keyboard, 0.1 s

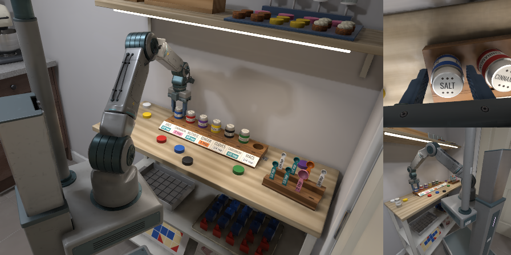R -28 639 1248, 1 100 0, 81 -1 -58, 56. Base. Camera 1544, 3 50 86, 100 -6 0

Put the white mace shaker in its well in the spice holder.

> d1 r9
